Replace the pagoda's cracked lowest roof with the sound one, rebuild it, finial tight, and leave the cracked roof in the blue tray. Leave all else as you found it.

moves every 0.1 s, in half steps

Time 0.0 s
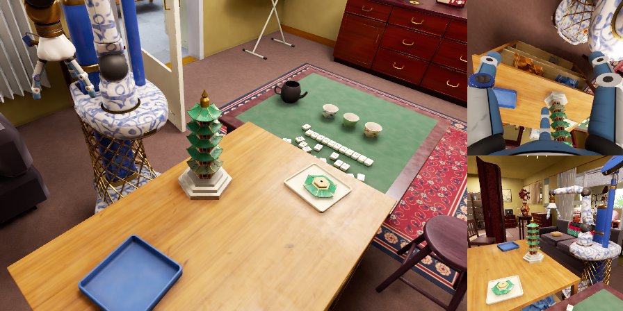C542 R390617447500600499577500564142t500418647i571541647m429541647e390556529

hold
R500496500
R500484500e500484500
R500468500e500466500
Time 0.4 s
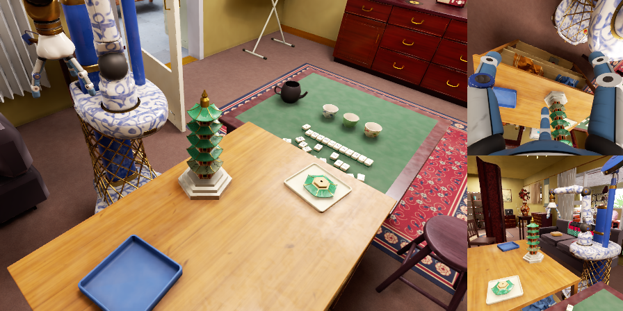C542 R390614447500600499577500564142t500418647i571541647m429541647e390556529

R500454500e500454500
R500446500e500454500
R500446500e500456500
R500452500e501458498
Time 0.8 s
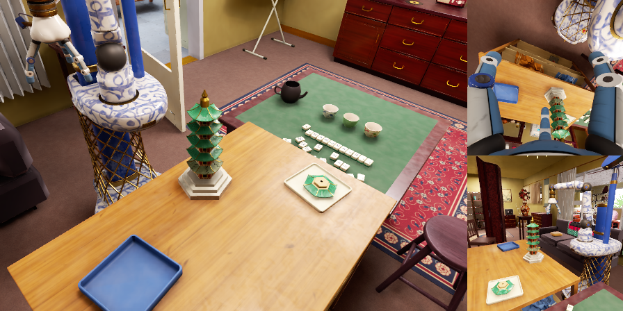C542 R390604447500600499577500564142t500418647i571541647m429541647e390546529

R500458500e501458498
R500458500e500458500
R500458500e500458500
R500458500e500458500
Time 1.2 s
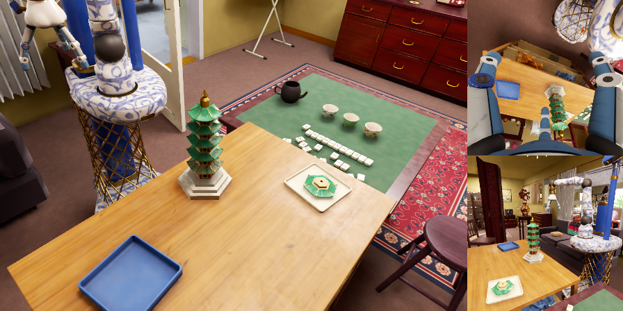C542 R390595447500600499577500564142t500418647i571541647m429541647e390537529

R500462500e500458500
R500470500e500458500
R500482500e500470500
R500494500
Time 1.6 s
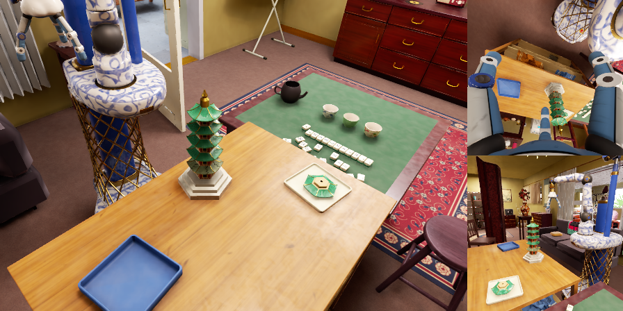C542 R390590447500600499577500564142t500418647i571541647m429541647e390529529

hold
hold
hold
hold
B502500501
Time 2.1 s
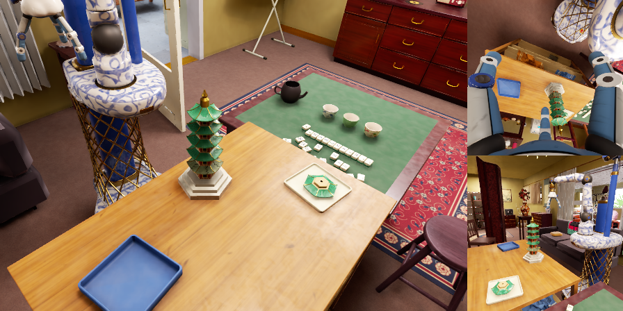C542 R390590447500600499577500564142t500418647i571541647m429541647e390529529

B508501503
B516501505
B524502507
B531502509
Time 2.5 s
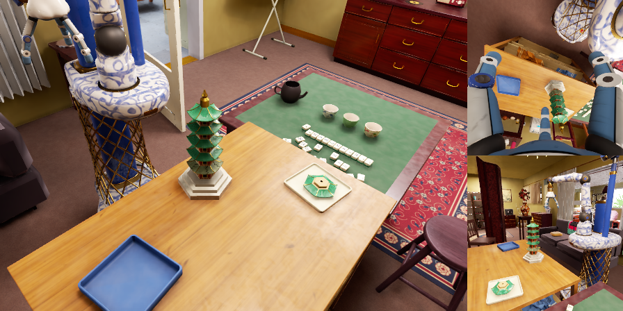C542 R397590442500600499576500565142t500418647i571541647m429541647e394529525

B537503512
B541503513
B544503514
B547503514
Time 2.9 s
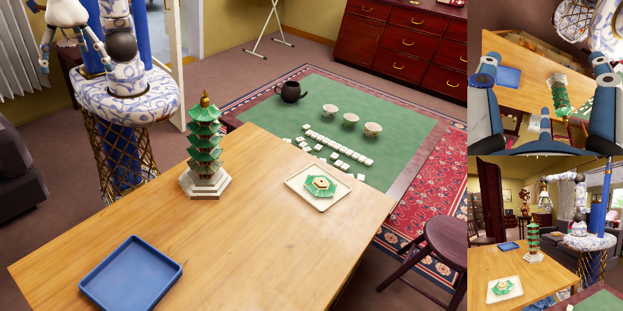C542 R413590430500600499573500568142t500418647i571541647m429541647e407529514

B548504515
B548504515
B545504515
B541503513
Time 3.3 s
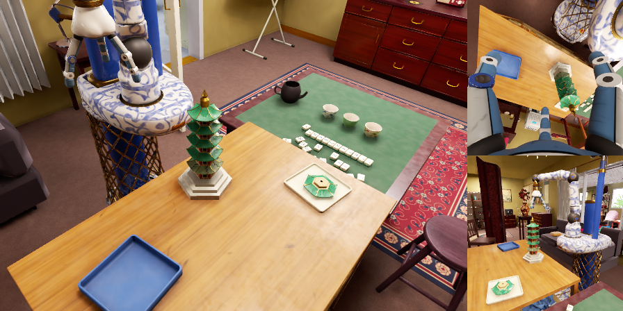C542 R432590418500600499570500571142t500418647i571541647m429541647e422529501

B537503512
B532502510
B526502508
B518501505
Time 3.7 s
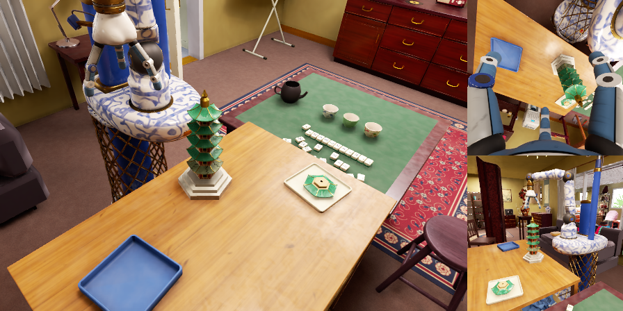C542 R444590410500600500568500573142t500418647i571541647m429541647e433529492

B510501503
hold
hold
hold
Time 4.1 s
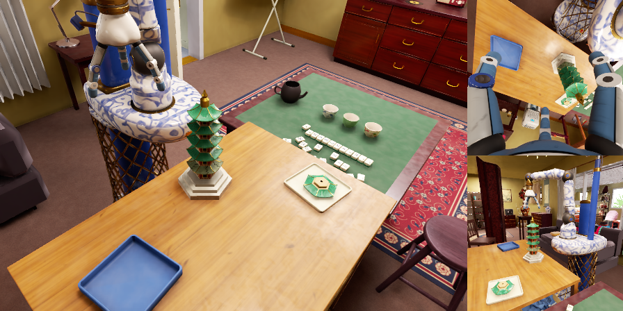C542 R445590410500600499568500573142t500418647i571541647m429541647e435529491

hold
R510502503500524500500t500502500i498499500m502499500
R516502509500550500500t500508500i493496500m507496500
R523504514500574500500t500512500i490494500m510494500
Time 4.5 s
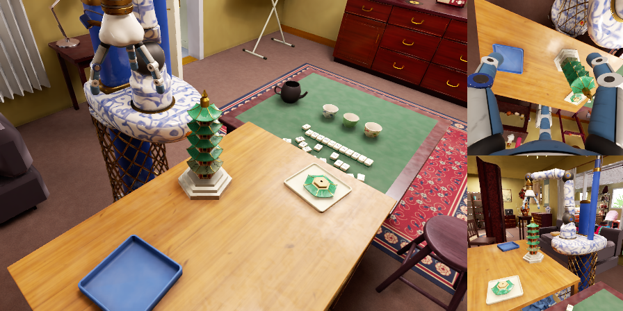C542 R448590411500600499583500555137t500423647i566538647m434538647e435529492

R529506516500586500500t500511500i491495500m509495500
R532506517500592500500t500508500i491495500m509495500
R532506517500594500500t500506500i491495500m509495500
R532506517500596500500t500505500i491495500m509495500
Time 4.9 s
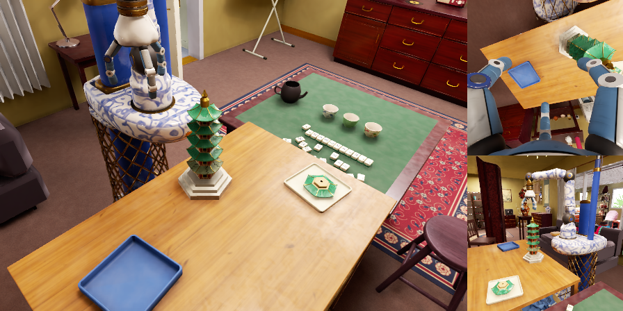C542 R454591414500600499600500492112t500435647i555532647m445532647e434529494

R533506515500596500500t500505500i491495500m509495500
R530506516500596500500t500507500i491495500m509495500
R530506516500594500500t500507500i491494500m509494500
R532504517500596500500t500508500i491494500m510494500
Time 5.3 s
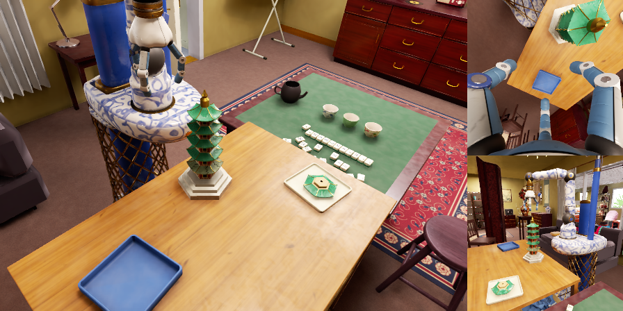C542 R461593418499600499572500431090t500442647i544525647m456525647e435529495

R532506517501596498500t500508500i490494500m510494500
R530506516501596498500t500508500i490494500m510494500
R530506516500594500500t500508500i489494500m511494500
R530506516500594500500t500509500i489494500m511494500
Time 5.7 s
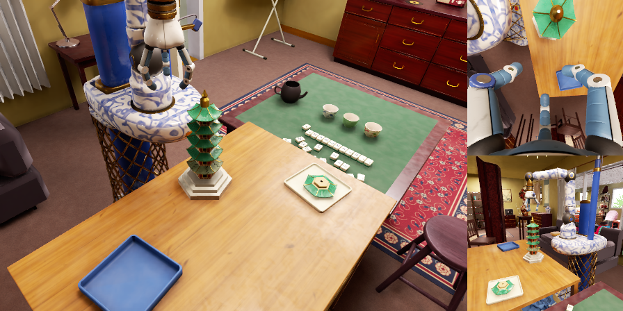C542 R467594421499600500512500401066t500452647i533519647m468518647e435529496

R532506517498596499500t500512499i490495499m510495499
R530506516498596499500t500512499i495497499m505497499
R530506516500594500500t500512500i496498500m503498500
R531506514500596500500t500502500i499499500m501499500
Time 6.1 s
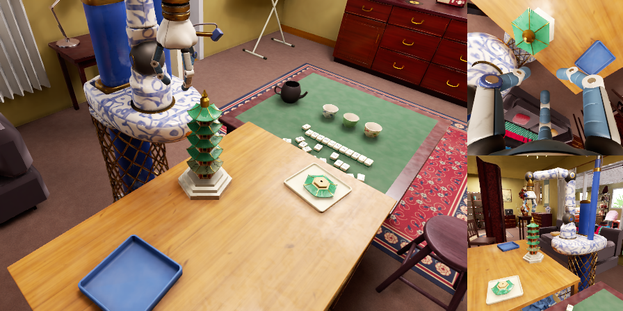C542 R474595425499600500446500416045t500467647i525515647m475515647e436529496

R531506514500594500500t500509497i484491494m516491494
R530506516498596499500t500502500i499500500m501500500
R532506519498596499500t500504501i502501501m498501501
R532504519498594499500t500501502
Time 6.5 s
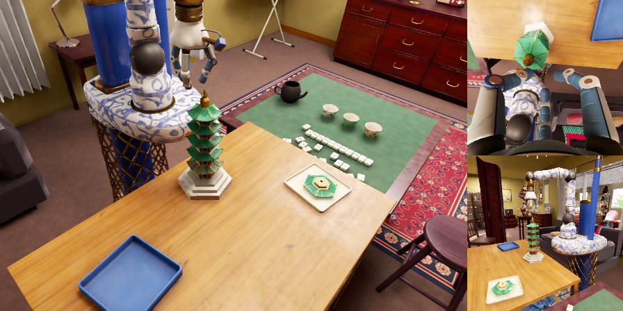C542 R480597428499600500405499469038t500470647i522513646m478513646e436529496

R530506516500594500500t500509497i490494496m510494496
R531506514500594500500t500501500i501501500m499501500
R531506514498592499500
R525504514498578499500
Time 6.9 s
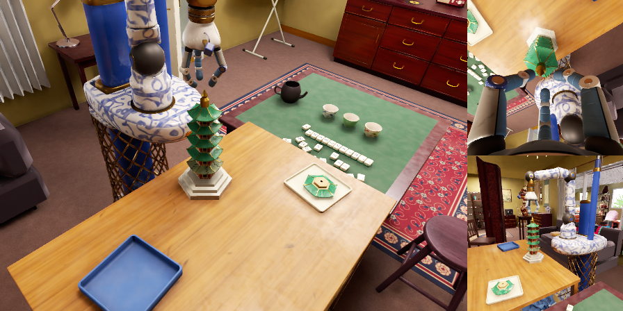C542 R487598432499600500406499533036t500472646i522513646m478513646e438529496

R520504511501560498500
R511502506501532498500
R504500501500512500500
hold
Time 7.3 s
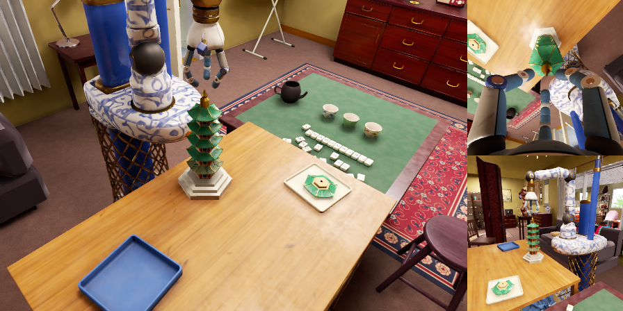C542 R489598433500600500415500552040t500472647i524514646m476514646e438529496

hold
R496518501500502500500
R493536502499506497500
R494546500499508497500
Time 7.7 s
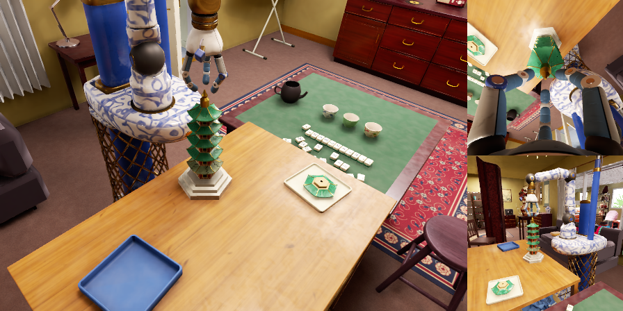C542 R488603433501600500416501554040t500472647i524514646m476514646e438529496

R496548499500510500500
R499546497500510500500
R501540498500508500500
R498524499
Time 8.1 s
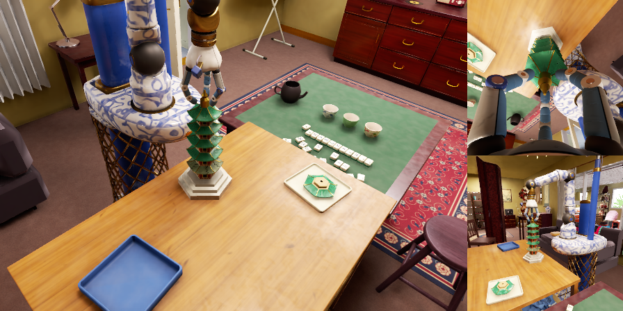C542 R488612433500600500420500560040t500472647i524514646m476514646e439529495

R500508500500502500500
hold
R500498500t500503500i498499500m502499500
Rt500505500i496497500m504498500
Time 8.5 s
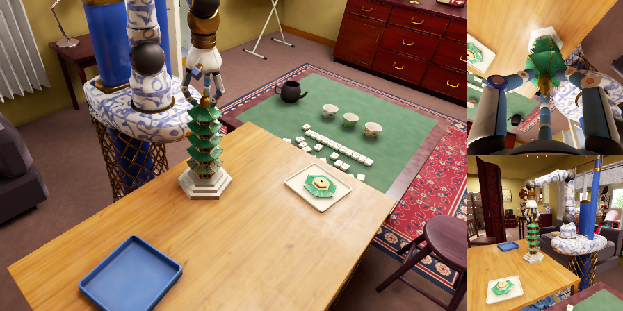C542 R488613433500600500420500560039t500472647i524514646m476514646e439529494

Rt500505500
Rt500505500i496497500m504498500
Rt500505500i496498500m504497500
Rt500505500i496498500m499500500
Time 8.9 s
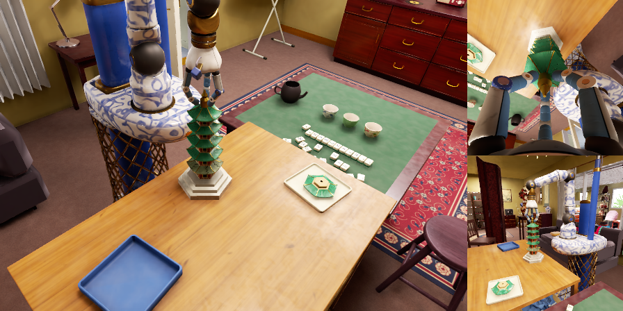C542 R488613433500600500420500560027t500480647i518511646m480512647e439529494

Rt500505500i496498500m499500500
Rt500505500i496498500
Rt500505500i496498500
Rt500500499i496498500
Rt500499499i496497500
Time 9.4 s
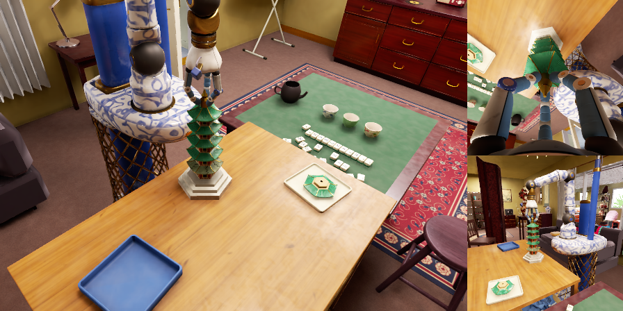C542 R488612432500600500420500560023t500483647i514508647m479512647e439529494

Rt500508496i492495496m509494496
Rt500516493i485491490m518490491
Rt500516493i484491490m518490491
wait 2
R499500502500494500500
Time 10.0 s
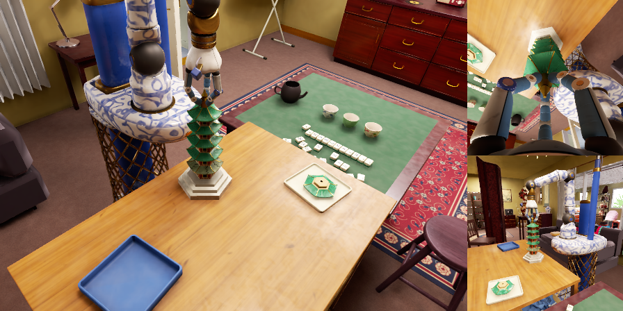C542 R488613432500600500420500560019t500485646i512507646m480512646e439529494

R500502500500486500500
R500502500500482500500t500515493i484491489m518489490
R499504502500482500500t500516492i482489488m520488489
R501504503500482500500t500518491i480487486m523487487
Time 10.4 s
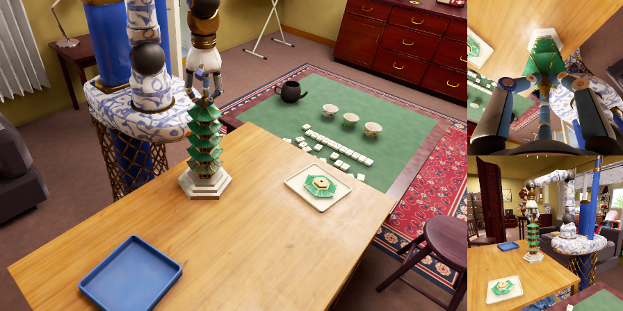C542 R488613432501600500414501551018t500486646i511508646m480510646e439529494

R501504503500482500500t500519490i480487485m525487486
R501504503500482500500
R501504503500482500500i481486486m525488486
R501504503500482500500
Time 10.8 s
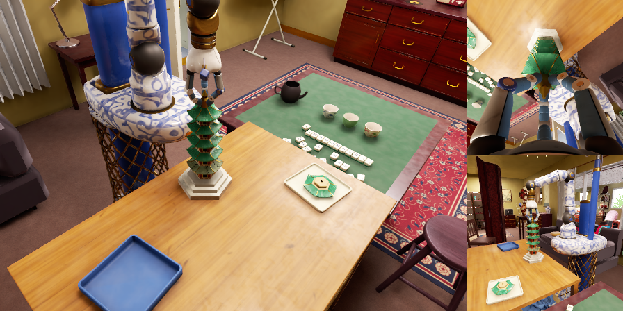C542 R488613432501600500409501541018t500486646i510509645m478509646e439529494

R501506503499482502500i483484486m526490486
R501506503499482502500
R503506505500482500500i484483487m528492486
R503506505500482500500
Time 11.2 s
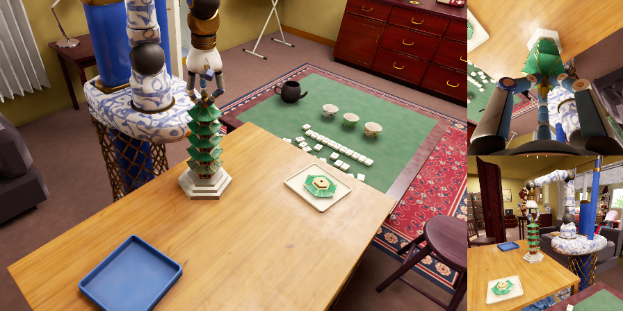C542 R488613432501600499404501530018t500486646i509510645m477508646e439529494

R503506505500482500500
R503508505501480503500t499518491i486481487m530494486
R501508504501480503500
R501508504500480500500t499518490i486479486m530496486
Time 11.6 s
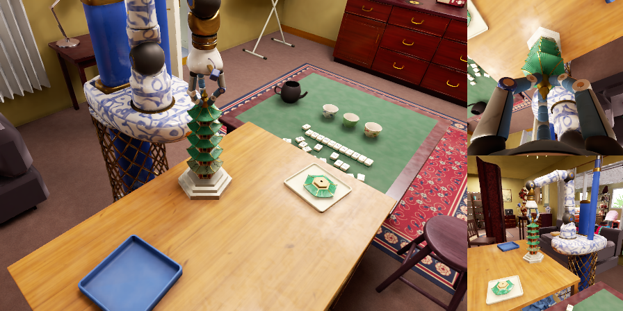C542 R488613432500600500402501518018t500486646i509510645m477507646e439529494

R501508504500482500500
R499508504500482500500t499516491i483488488m531497486
R496508501499480502500t499515492i485501494m529495487
R492506498499480502500t500515492i483504494m525492488
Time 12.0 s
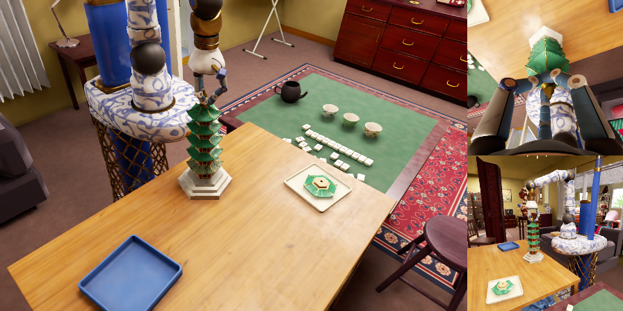C542 R489613433501600500400501505013t500490644i511494641m482510644e439529494

R495506496500482500500t500514492i482505494m524491488
R494506498500482500500i482505493
R492506498500482500500i481506493m524491488
R492506498500482500500
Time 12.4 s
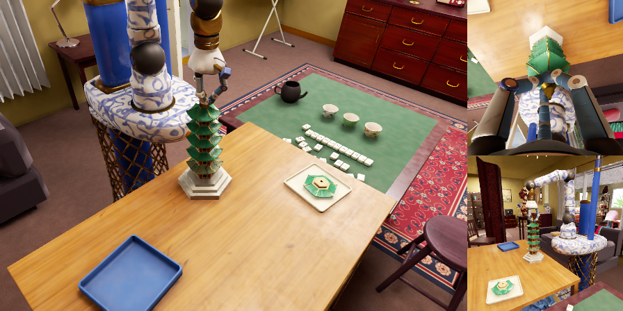C542 R489613433501600500400501494012t500491644i510496642m481509644e439529494

R494506498500482500500i480507492
R494506498499482502500
R494506498499484502500
R492508498500490500500i479507492
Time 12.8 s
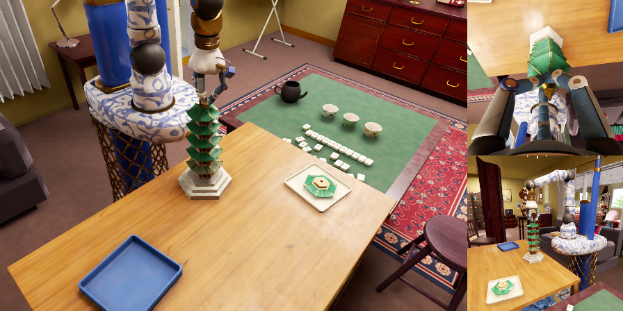C542 R490613433500600500402500481011t500491644i510497642m480508644e439529494

hold
R492506498t500512493i479508492
hold
R498500499t500511493i478510492
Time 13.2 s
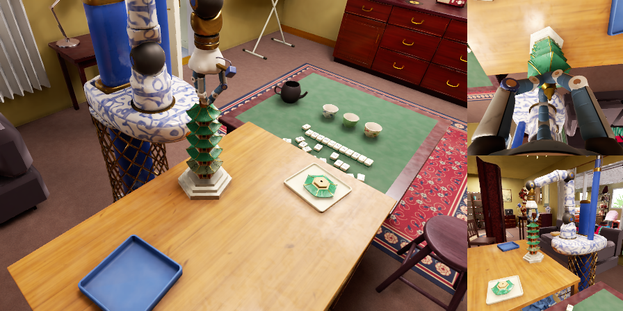C542 R490613433501600500402501479011t500492644i510498642m480508645e439529494

hold
hold
hold
R498500499m526492486
Rm526492487
